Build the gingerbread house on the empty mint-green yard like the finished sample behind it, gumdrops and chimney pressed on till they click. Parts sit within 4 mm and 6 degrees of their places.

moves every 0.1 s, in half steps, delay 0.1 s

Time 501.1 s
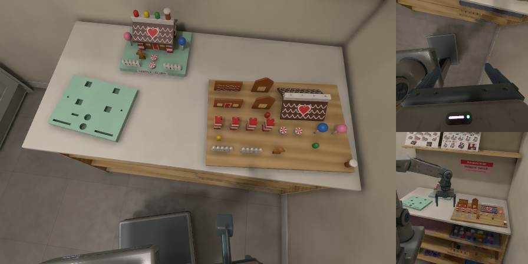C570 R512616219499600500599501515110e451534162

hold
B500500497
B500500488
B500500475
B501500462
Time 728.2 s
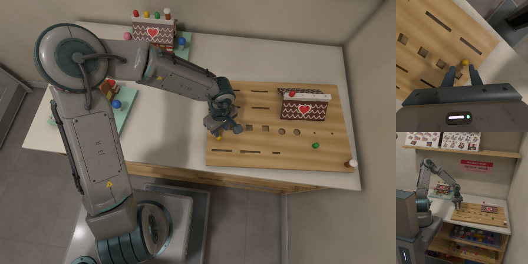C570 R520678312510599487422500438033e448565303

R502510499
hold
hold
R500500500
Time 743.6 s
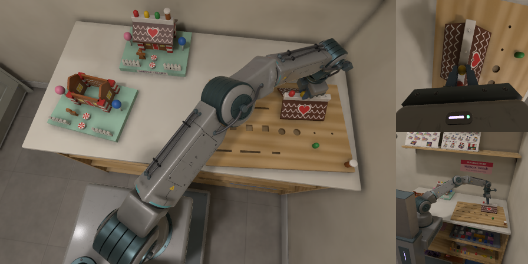C570 R601670350517598504522500403019e518598303

R500504500
R500498500
R500494500
hold
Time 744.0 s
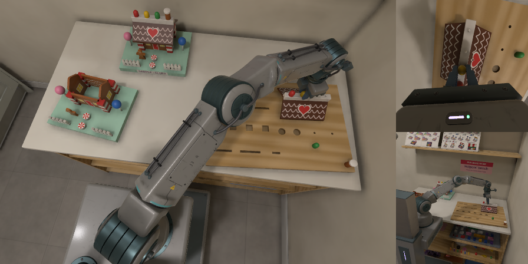C570 R601670350517599504522500402019e517597303

hold
hold
R500502500
R500506500500500500514
hold
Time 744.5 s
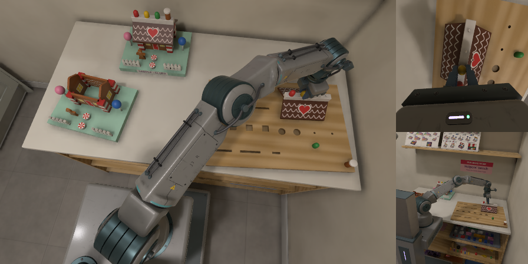C570 R601669350517599504522500402019e518597303

hold
hold
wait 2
R500492500
R497484500
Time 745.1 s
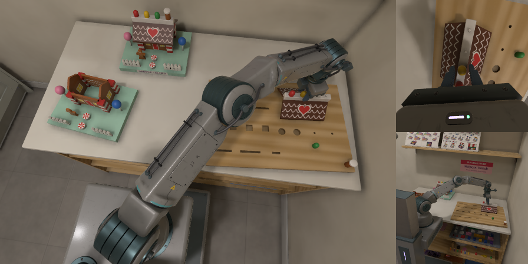C570 R601670350516599504522500402033e518598303

R494470500
R492462494
R498460473500504497500
R505466448500512494500e470450496
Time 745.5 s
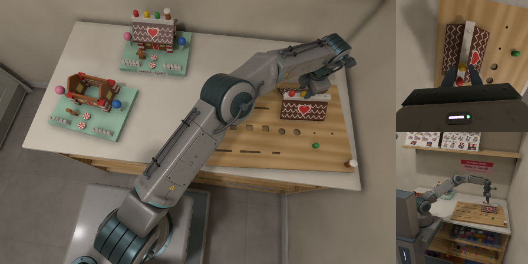C570 R600664350517599504522500403033e516594303

R511482424502518493500e469448495
R517498409502520490500
R522510400501522489500
R522516400501522489500
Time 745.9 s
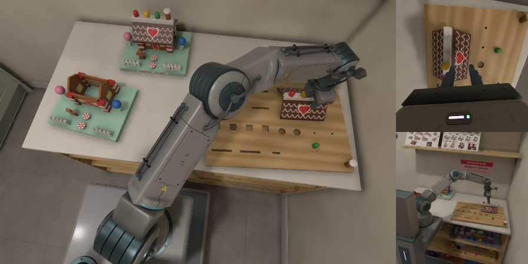C570 R603660335522597503511501401033e511583301

R524524403499520490500
R525532407498520489500
R524546421499518490500
R520554441499514493500
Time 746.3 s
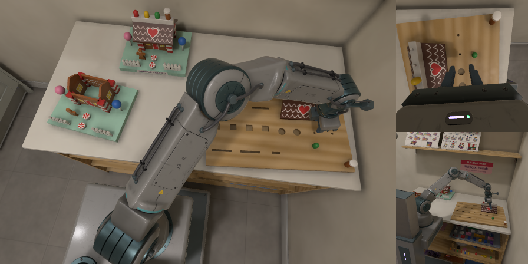C570 R608666314530595499496500400033e510578298

R517554462499508496500
R511546480499504498500
R508530493
R504518499
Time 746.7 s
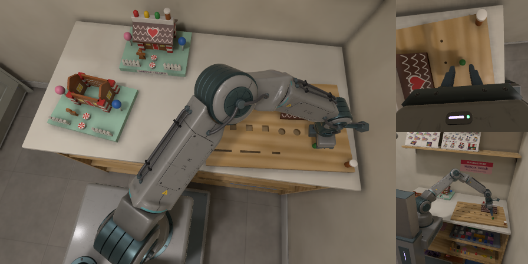C570 R611677305533594496489500401033e514582298

R503508500
hold
R500500500
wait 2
R506518500
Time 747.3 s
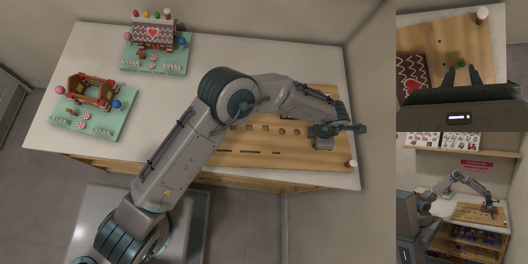C570 R612679305533594496488500401033e515583298

R511534498e514530507
R514540498
R513534500
R507522499
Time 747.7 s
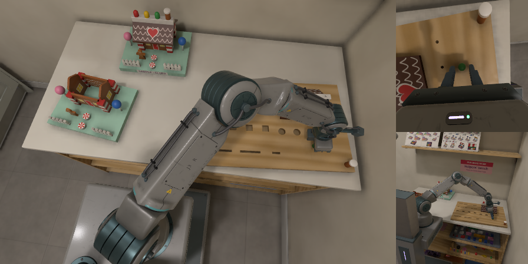C570 R614685305533594496488500401033e517588299

R504508499
hold
R500500500500500500467
hold
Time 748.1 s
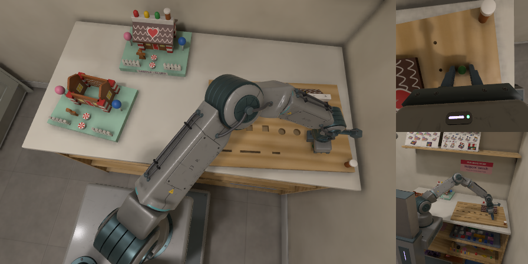C570 R615688304533594496488500401033e519590299

hold
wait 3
R500496500
R500490500
R500484500
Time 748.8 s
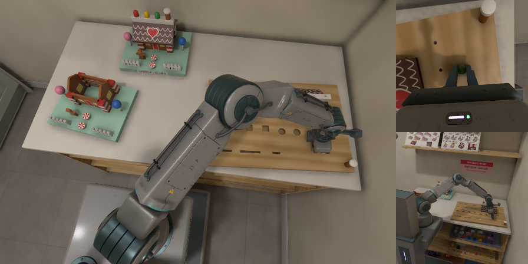C570 R615687304533594496488500401020e519590299

R498478501
R499464517500496500500
R499450535500492500500
R497448558500488500500
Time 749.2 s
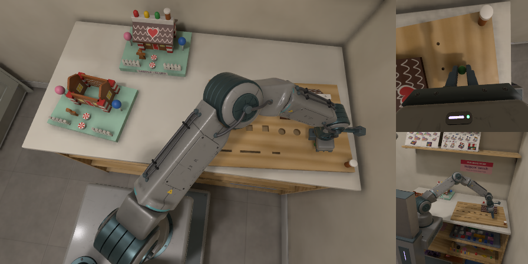C570 R615682306533594497489500401020e518588298

R494454576500484500500
R494458587500482500500
R495462589500480500500
R495466589500480500500
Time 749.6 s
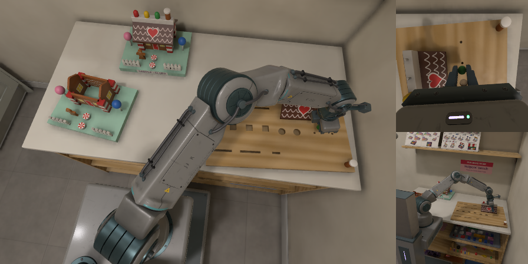C570 R614672321533594500500500400020e515587300

R493468590502480499500
R494472587502482499500
R496476578500482500500
R497486561500486500500
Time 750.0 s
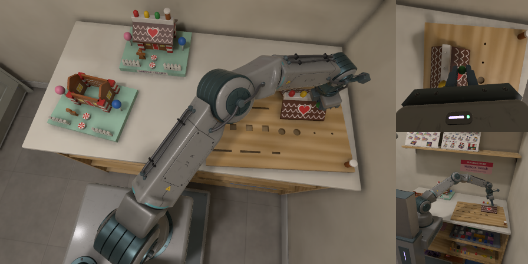C570 R613665340534594505515500401020e515590302

R498494544501490502500
R498504523
R501510507502498499500
R498510501
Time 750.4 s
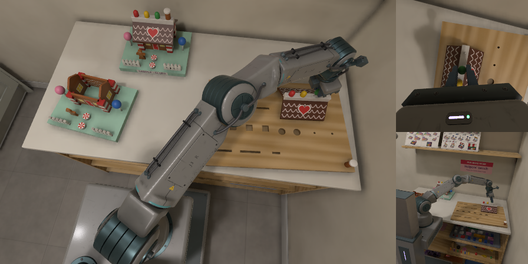C570 R613663349533594507522500402020e518596302

R498504501
hold
hold
hold
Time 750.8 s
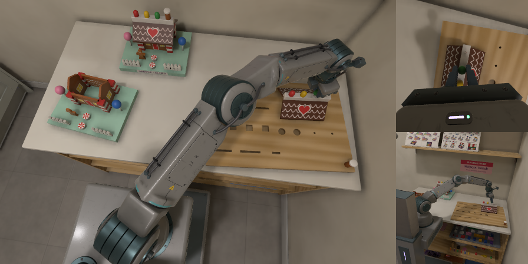C570 R613665350533594508522500403020e517596303

hold
R500506497
R500510497
R500514500
R500514500
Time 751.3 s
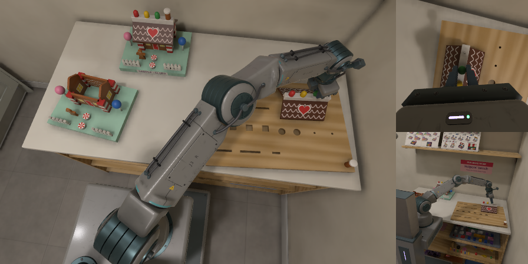C570 R613666349533594508522500403020e518596303

hold
hold
R500510500
R502516499
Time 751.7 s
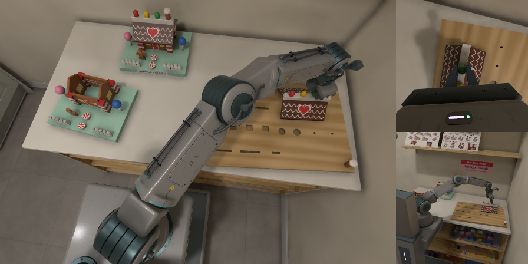C570 R613667349533594508522501403020e518597303

R503518500
R503518500
hold
hold
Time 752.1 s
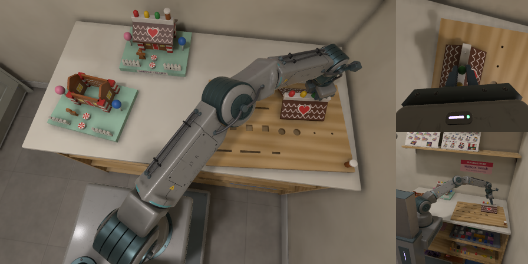C570 R613669350534594508523500403020e518598303

R503512500
R500504500
R500498500
R500494500
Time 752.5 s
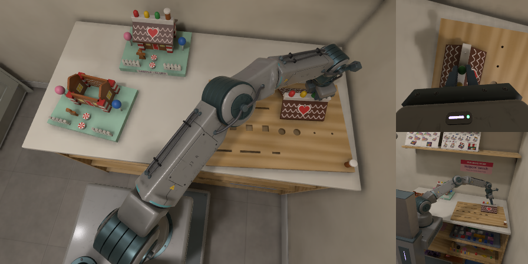C570 R613669350533594508523500403020e518597303

hold
hold
R500496500
hold
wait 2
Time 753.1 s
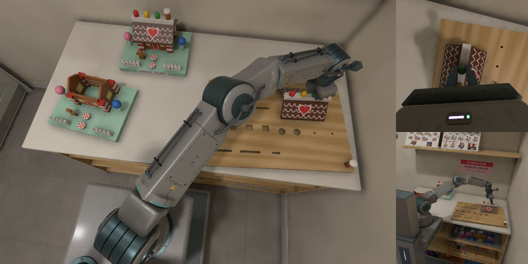C570 R613668349533594508522500403020e518597303

R500502500
R500506500500500500513
R500506500
hold
hold
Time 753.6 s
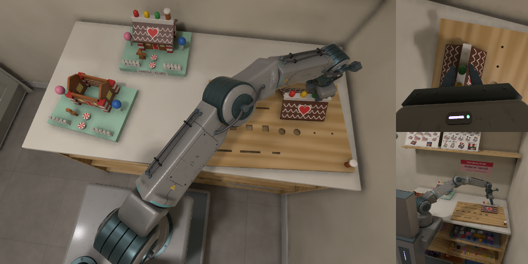C570 R613669350533594508522500403033e518598303

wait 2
R497492500e493498504
R493482498e488490505
R489470496
R489462491
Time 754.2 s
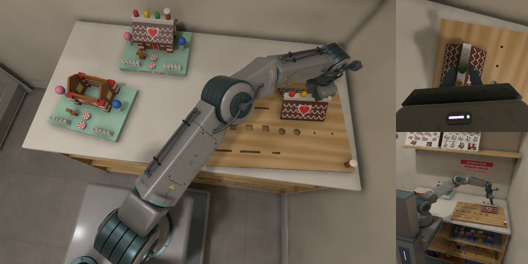C570 R612667350533594508523500403033e517597304

R497464469500504497500
R509474442500508497500
R523490419502512496500
R535506406500516494506
